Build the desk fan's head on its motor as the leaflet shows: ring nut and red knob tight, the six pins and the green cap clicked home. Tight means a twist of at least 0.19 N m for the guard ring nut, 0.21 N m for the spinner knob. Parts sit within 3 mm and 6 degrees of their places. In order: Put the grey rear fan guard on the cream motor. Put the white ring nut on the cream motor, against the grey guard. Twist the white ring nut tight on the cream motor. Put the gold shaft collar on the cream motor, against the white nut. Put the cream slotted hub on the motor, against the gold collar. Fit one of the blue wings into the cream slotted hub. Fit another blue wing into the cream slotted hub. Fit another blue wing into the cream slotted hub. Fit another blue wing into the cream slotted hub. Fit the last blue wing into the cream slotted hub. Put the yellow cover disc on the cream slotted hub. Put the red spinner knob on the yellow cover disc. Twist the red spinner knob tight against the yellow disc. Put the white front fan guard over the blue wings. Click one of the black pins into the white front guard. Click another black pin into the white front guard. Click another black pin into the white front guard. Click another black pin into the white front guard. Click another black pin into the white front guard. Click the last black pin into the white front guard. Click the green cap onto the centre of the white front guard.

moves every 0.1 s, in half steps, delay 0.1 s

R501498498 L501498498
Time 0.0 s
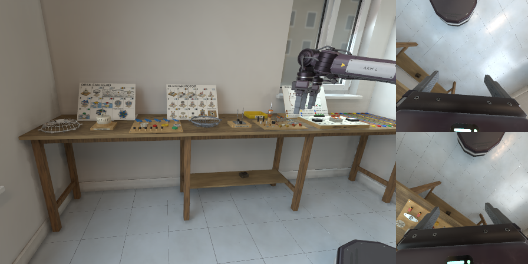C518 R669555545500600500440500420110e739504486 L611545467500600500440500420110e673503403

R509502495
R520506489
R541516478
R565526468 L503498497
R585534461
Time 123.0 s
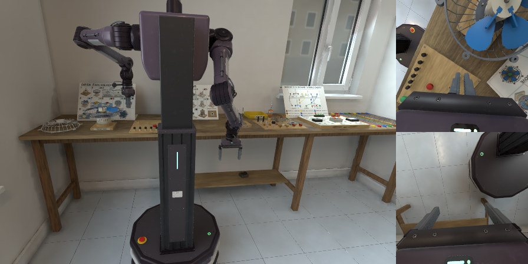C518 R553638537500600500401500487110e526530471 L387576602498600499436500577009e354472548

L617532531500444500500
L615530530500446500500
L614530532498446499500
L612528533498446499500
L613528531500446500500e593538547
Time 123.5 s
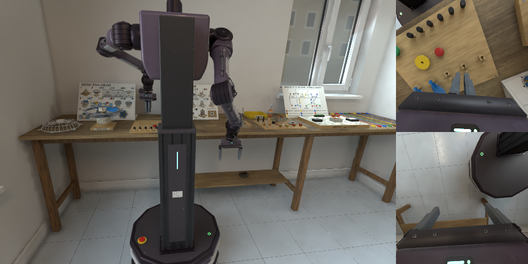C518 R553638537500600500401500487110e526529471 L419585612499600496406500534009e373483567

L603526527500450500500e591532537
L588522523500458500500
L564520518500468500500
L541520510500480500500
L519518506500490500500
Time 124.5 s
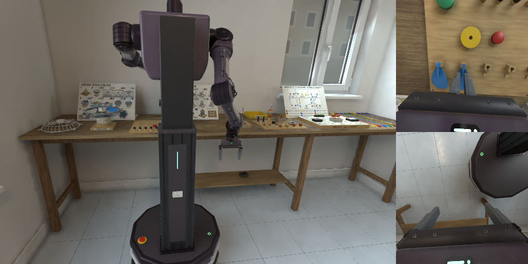C518 R553638537500600500401500487110e526529471 L448595620500600495401500488009e401494576

hold
L496498498
L494498498
hold
hold
L499500497
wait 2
L498506499
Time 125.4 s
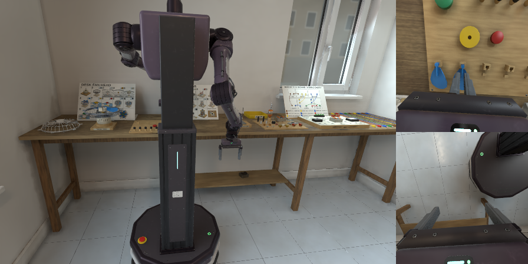C518 R553638537500600500401500487110e526529471 L447595620500600495401500488009e400494576

L498514499
L499520497
L499518497
L501512498
L501508498
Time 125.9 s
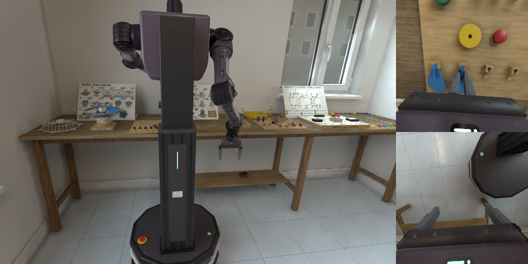C518 R553638537500600500401500487110e526529471 L447600620500600495401500488009e402497576

hold
hold
hold
L498498499500500500491
hold
L499498497
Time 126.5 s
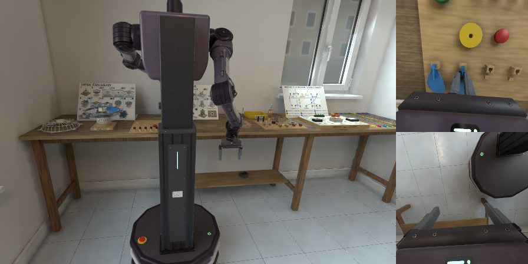C518 R553638537500600500401500487110e526529471 L447601620500600495401500488009e402497576

hold
hold
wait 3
L499490497
L499480497
L499466497
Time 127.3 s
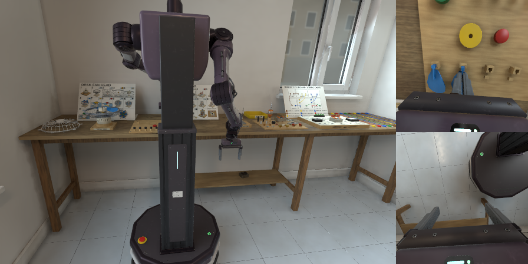C518 R553638537500600500401500487110e526529471 L447600620500600495401500488002e402497576

L497456497
L491458496500506500500e478472500
L481466492501514498500e472472499
L459472483500530500500
L437474474500550500500
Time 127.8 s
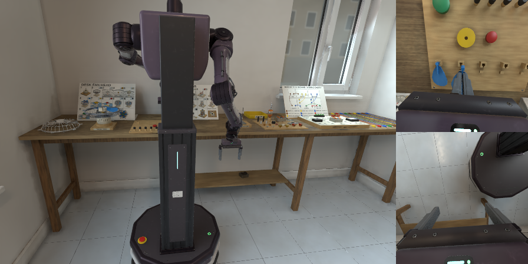C518 R554638537500600500401500487110e526529471 L444590619500600495400500496002e393489576

L416472468501568498500
L399466461503580499500
L392464458502586501500e413448458
L392464458500588500500e419444450
L394462459500588500500
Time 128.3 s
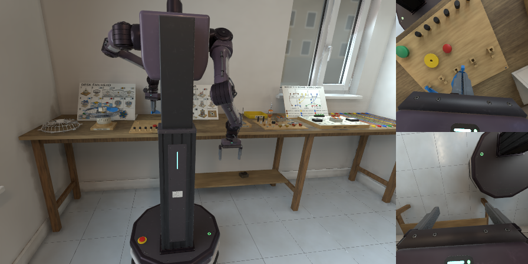C518 R553638537500600500401500487110e526529471 L422582610498600498417500555002e374480568

L393462456500588500500
L393464456500588500500
L394464459501590498500
L394466459499590497500e446470415
L392468458498590499500e455476415
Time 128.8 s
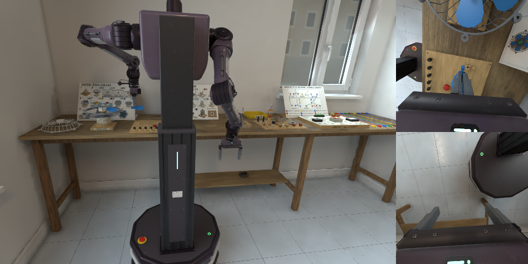C518 R553638536500600500401500487110e527529471 L392572599498600500485500599002e354468548

L390472457500592500500e462486413
L393478456500592500500e467500413
L396484457500588500500e473518418
L402488460498582499500e481520430
L421496466498568499500
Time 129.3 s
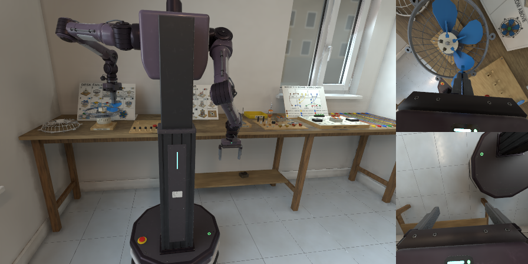C518 R553638536500600500401500487110e527529471 L362566588500600501565500576002e343467523

L443502476499552502500
L467514486499532502500
L487522495500514500500
L497520497
L501512498
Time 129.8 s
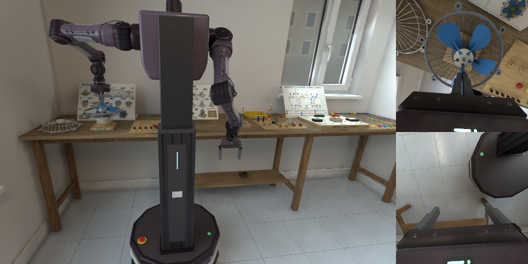C518 R553638536500600500401500487110e527529471 L348569583501600499590500544002e341470516

hold
hold
hold
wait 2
L507498499
hold
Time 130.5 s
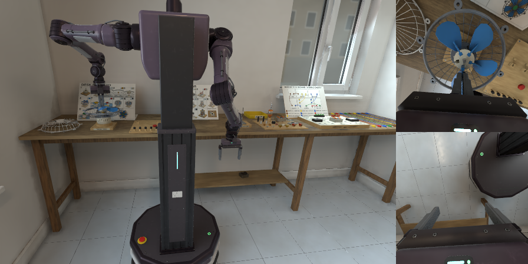C518 R553638536500600500401500487110e527529471 L348570583500600500590500544002e341470516

hold
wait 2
L503500499
L503504499
L503504499e499508502
L501504498e500510500
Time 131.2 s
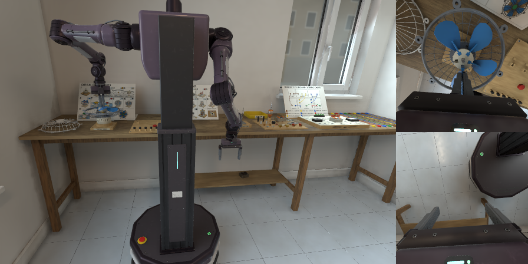C518 R553638536500600500401500487110e527529471 L349571583500600500590500544002e342470517

L501504498e499510502
L503506499
L501508498
L503510499
L503510499
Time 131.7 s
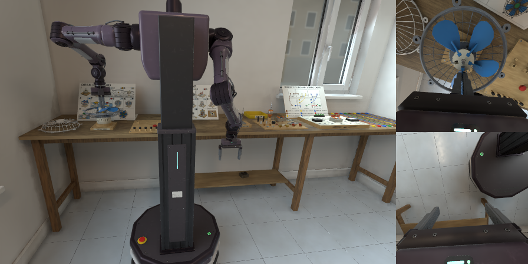C518 R553638536500600500401500487110e526529471 L348573583500600500590500544002e342472517

L503508499
L501506498
L501506498
hold
hold
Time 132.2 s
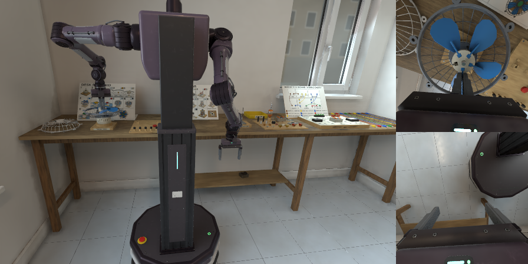C518 R553638537500600500401500487110e526529471 L348575583500600500590500544002e342472518

L503498497500502500500
hold
L503498499500500500514
L503498499500500500507
hold
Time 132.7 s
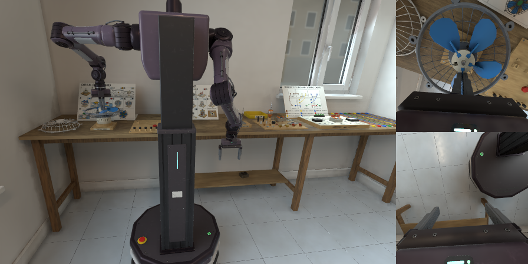C518 R553638537500600500401500487110e526529471 L348576583500600500590500543002e342472518

hold
L503492499500498500500
L504480500500496500500
L518476503502488501500
L541482510501474503500
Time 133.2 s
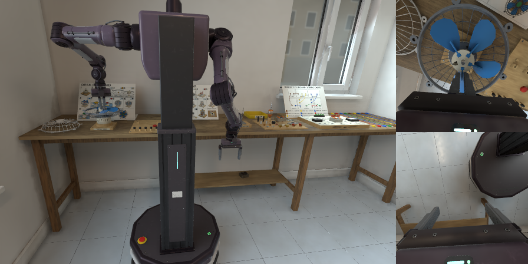C518 R553638537500600500401500487110e526529471 L349574583501600500590500545009e342472517

L564490522499458502500
L588498532500440500500
L607502535502428501500e518496566
L613506536502420501500
L614510538500418500500
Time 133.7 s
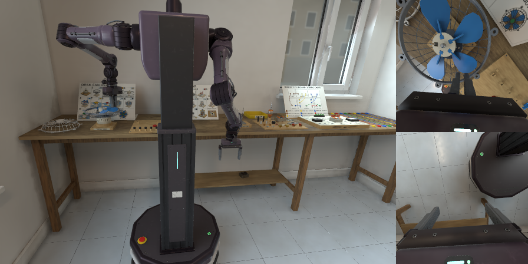C518 R553638537500600500401500487110e526529471 L368572589499600500561500579009e344471527

L615518536499418502500
L616522539499418502500
L615524536502420501500e560526590
L615524536502420501500e567528584
L613524536500420500500e574534578
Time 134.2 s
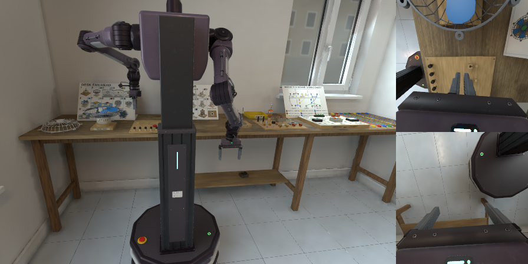C518 R553638537500600500401500487110e526529471 L399577600498600499489500599009e356476552

L612524537499420502500e584540574
L614524538499418502500e590540565
L615524536500420500500
L613524536500420500500
L610524537500420500500
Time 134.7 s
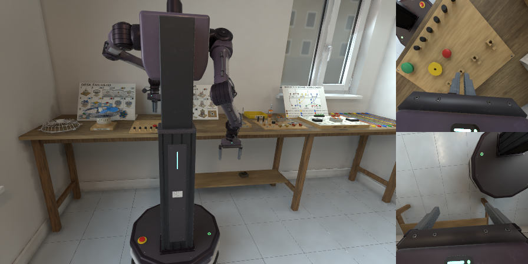C518 R553638537500600500401500487110e526529471 L434585612498600496419501558009e385489573

L609524536500422500500
L599520532500430500500
L583516525500442500500
L560516518500456500500
L539518511502472501500
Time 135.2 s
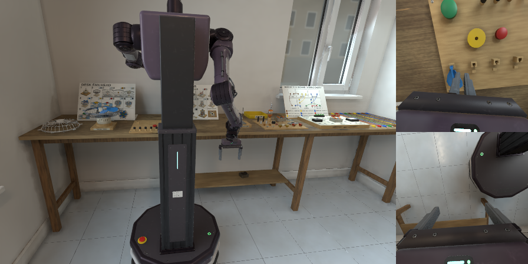C518 R554638537500600500401500487110e526529471 L459591620500600495400500501009e408497577

L520516508502486501500
L507512503501494498500
L501508498
hold
hold
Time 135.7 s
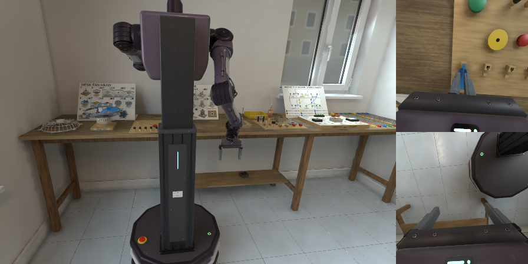C518 R554638537500600500401500487110e526529471 L465595622501600495401500487009e416499576

hold
L498498499
hold
L496502498
L496510498
L497518497
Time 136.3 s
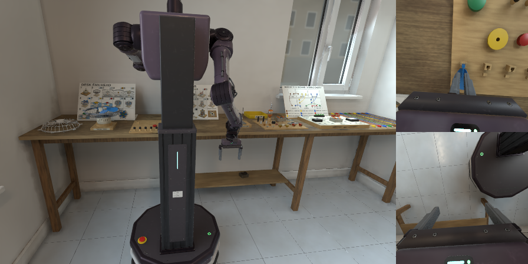C518 R554638537500600500401500487110e526529471 L464596622501600495401500487009e417500576

L499520497
L497516497
L497510497
L499504497
hold
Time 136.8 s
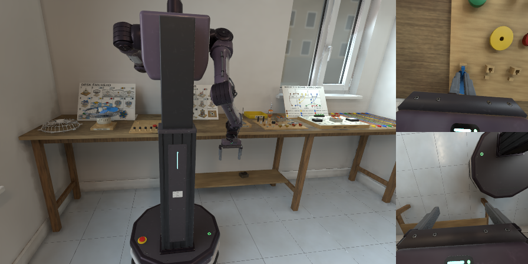C518 R554638537500600500401500487110e526529471 L464600622501600495401500487009e418502575

hold
hold
hold
L496500498
L494500498
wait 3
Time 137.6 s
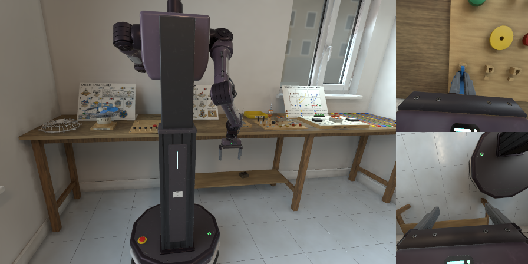C518 R554638537500600500401500487110e526529471 L464601622501600495401500487009e418502575

L499498497500500500491
hold
hold
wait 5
L499488497
L497478497e493482508
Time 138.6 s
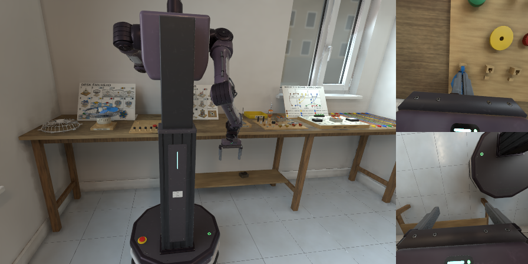C518 R554638537500600500401500487110e526529471 L464601622501600495401500487002e418502575

L497464497e487476510
L497456497500502500500e484480507
L489458495500510500500
L476468490500520500500
L452474485500542500500
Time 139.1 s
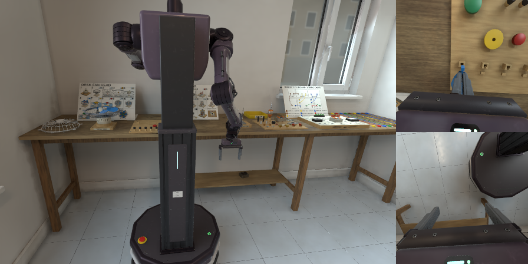C518 R554638537500600500401500487110e526529471 L463592622501600495400500490002e413497577

L429478477500562500500
L408474471502580501500
L395472466502594501500
L389470465500602500500e400450474
L389470465498602499500e404446465
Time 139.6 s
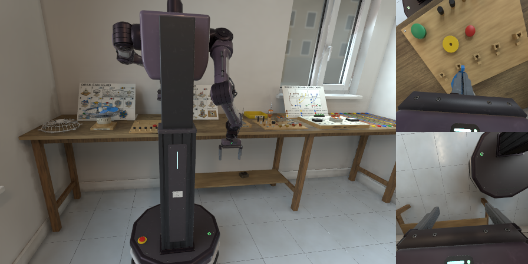C518 R553638537500600500401500487110e526529471 L443585616498600497414499551002e391489575

L391470466498602499500e410450456
L391470466500602500500e414452447
L391468466501602498500e418454441
L391468466501602498500e422456431
L391470464500604500500
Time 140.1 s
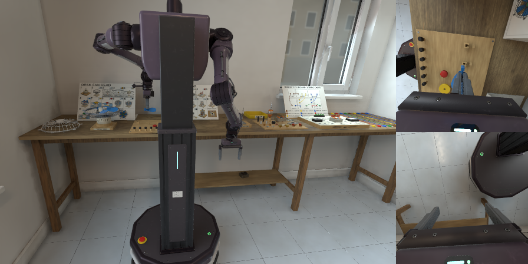C518 R553638537500600500401500487110e526529471 L409576606498600500504500600002e361473558

L391470466500604500500
L391472466498604499500
L393472465498602499500
L395476466499600502500e465484427
L395480466499600502500e473484433
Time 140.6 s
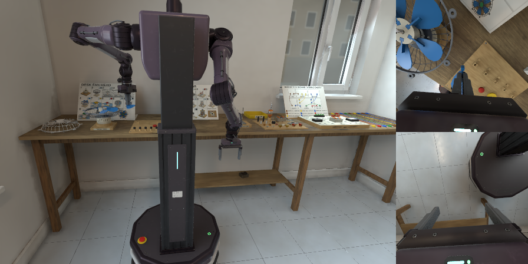C518 R553638536500600500401500487110e526529471 L379568597500600501584499554002e347467536

L397484466497600501500
L397486466498598499500
L399490467500598500500
L401494468499596502500
L414498471499582502500
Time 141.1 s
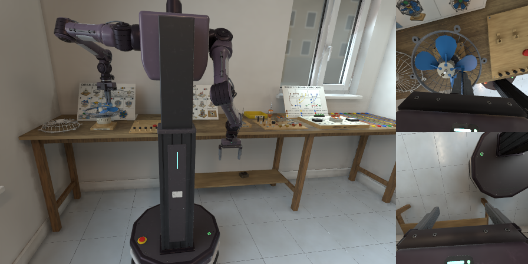C518 R553638536500600500401500487110e526530471 L353565589501600501596499473002e343467522

L434502477499566502500e495516481
L459512485499544502500e497514490
L480522490499522502500e499508502
L494520498e498508504
L501512498
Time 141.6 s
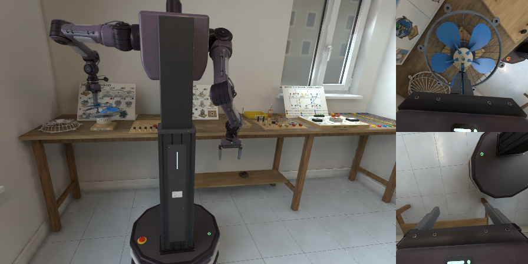C518 R553638536500600500401500487110e527529471 L337569584500600499569500428002e342470517

L503506499
hold
hold
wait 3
L505496498
hold
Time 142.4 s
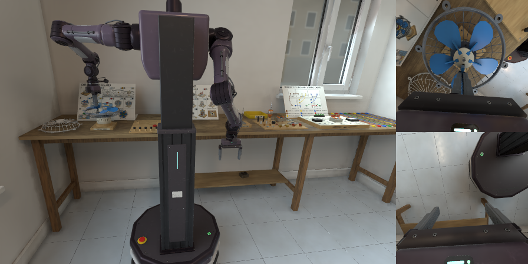C518 R553638537500600500401500487110e527529471 L337570584500600500570500428002e342470517

hold
L503498499
hold
L503500499
L503502499500498500500
L505504498500496500500
L503504497
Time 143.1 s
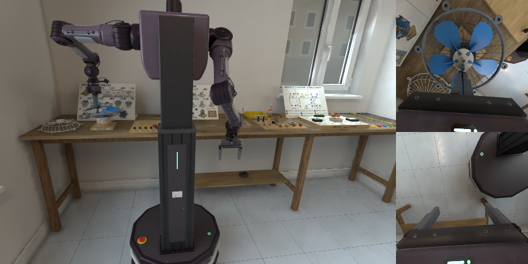C518 R553638536500600500401500487110e527529471 L338571584500600500571500429002e342471518

L503504499
L503504499
L503506499
L501508498500502500500
L501508498
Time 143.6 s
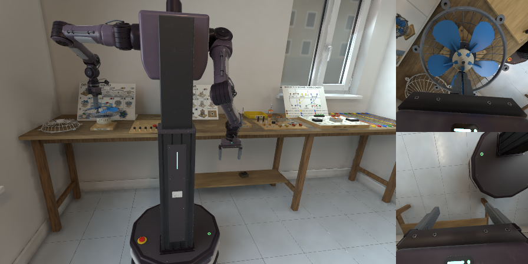C518 R553638536500600500401500487110e527529471 L338573584500600500571500429002e342471518

L503508499502502501500
L503508499
L501508498500502500500
L501506498e498510504
hold
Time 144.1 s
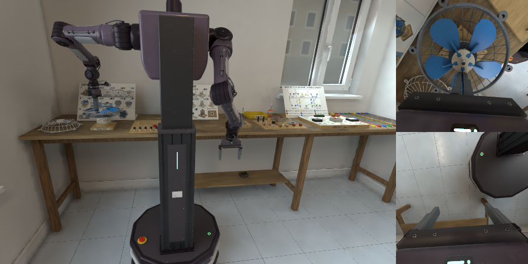C518 R553638536500600500401500487110e527529471 L338575584500600500569500428002e342471519

hold
hold
L503498499500500500515
L503498499500500500507
hold
hold
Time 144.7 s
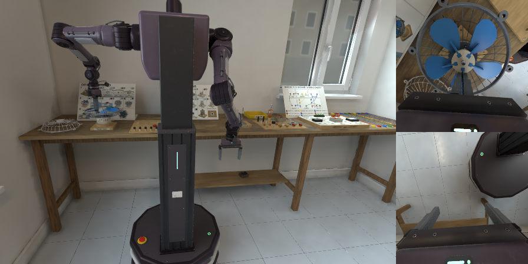C518 R553638536500600500401500487110e526529471 L338576584500600500569500428003e342473519

hold
hold
hold
hold
hold
L503486499
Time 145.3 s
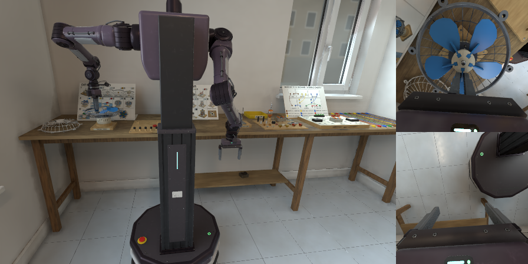C518 R553638536500600500401500487110e526529471 L338576584500600500569500428009e342473519

L503472499500500500540
L513464501500494500540
L526466500499484502540
L546476504499470502540
L567490506500458500539
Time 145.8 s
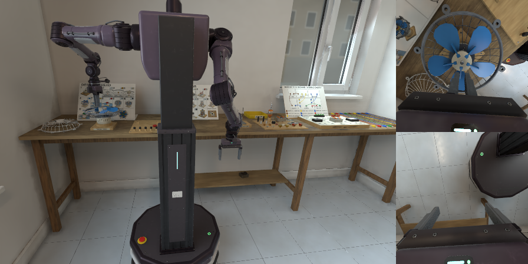C518 R553638536500600500401500487110e526529471 L340569585500600500573500432020e342472517

L589502509500444500500
L608506510500432500500
L618510512500424500500
L620514513500422500500e514500555
L621520511500422500500e520502567
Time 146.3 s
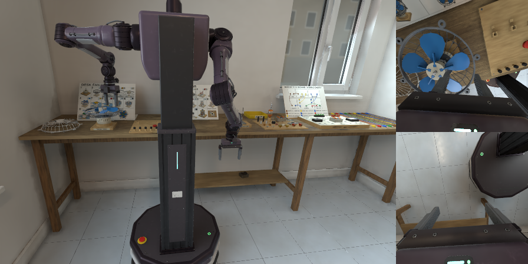C518 R553638537500600500401500487110e526529471 L368570588500600499599500488059e344472527

L618526512500422500500
L617532511500424500500
L617534511500424500500
L615536510502424501500
L614536512503424499500e556534575
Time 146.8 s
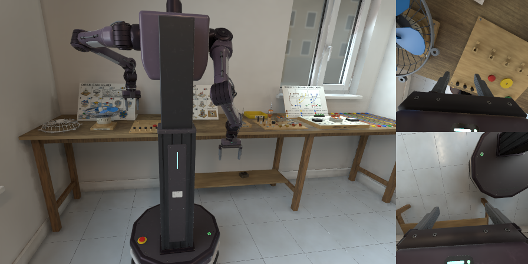C518 R553638537500600500401500487110e526529471 L397578591500600499586501551059e351477544

L614536512501424498500
L615536510500426500500
L613536510500428500500
L608536510500430500500
L592530508500438500500
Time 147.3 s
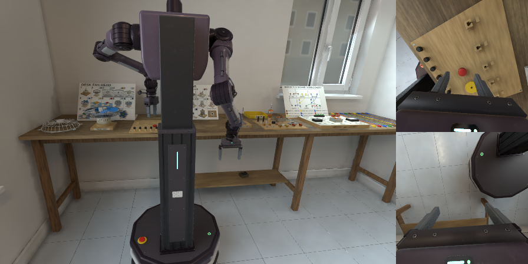C518 R553638537500600500401500487110e526529471 L428588594500600499533501594059e370489563

L575524507503450499500
L552520504503464499500
L532520502500478500500
L514516502500490500500
L504512500e507502503
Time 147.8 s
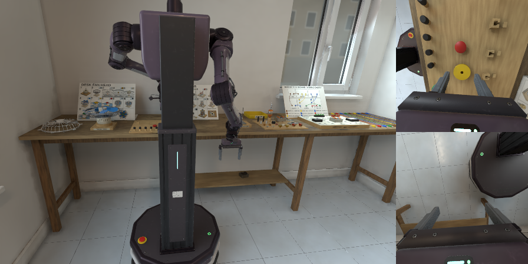C518 R553638536500600500401500487110e526529471 L447596596500600499491501600059e385499570

Le501496503
L499500497
hold
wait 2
L501498498500498500500
L501502498
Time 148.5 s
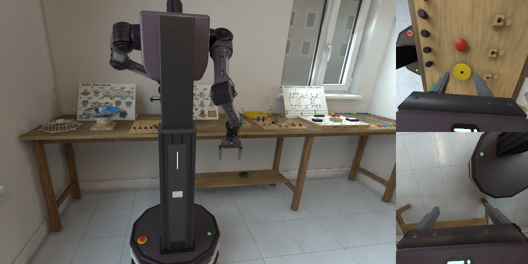C518 R553638537500600500401500487110e526529471 L447597596500600500490500600059e386498570

L499512497
L499520497
L498522499
L498520499
L499514497
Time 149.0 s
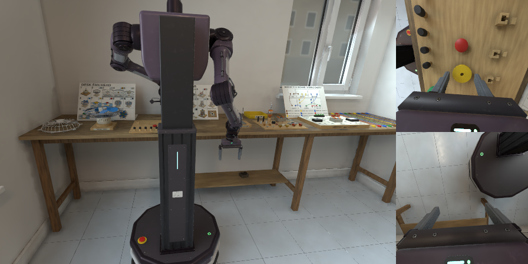C518 R553638537500600500401500487110e526529471 L447601596500600500489500599059e387500570

L501508498
hold
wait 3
L498498499
L496500498
L496500498
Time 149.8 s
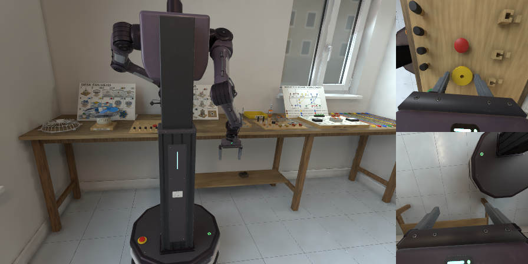C518 R553638537500600500401500487110e526529471 L447603596500600500489500599059e387502569

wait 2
L499498497500500500460
L499498497500500500460
L499498497500500500460
hold
L500500500501500498460
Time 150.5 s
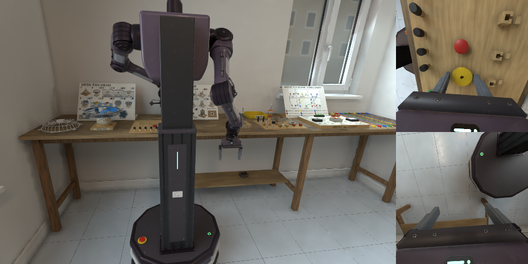C518 R553638537500600500401500487110e526529471 L447604596500600500489500599049e387501569

L500500500501500498490
L499500497500500500490
L499500497500500500490
hold
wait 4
L499486497
